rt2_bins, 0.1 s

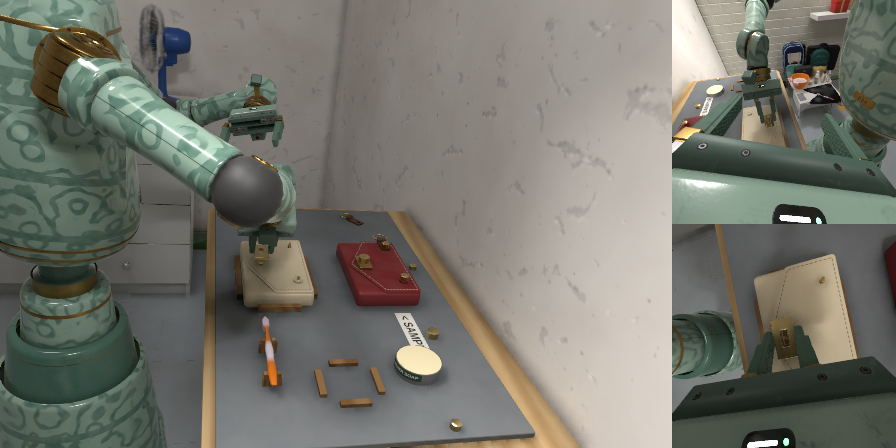R 388 -112 852, 8 49 -87, 99 -17 -1, 29. L 385 42 1030, -34 -89 -31, -87 42 -26, 110. Base. Camera 104 -1114 1396, 37 83 -41, 93 -35 12

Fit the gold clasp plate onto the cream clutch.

0 127 128 126 128 128 128 255 128 128 128 128 128 128 0 128 128 128
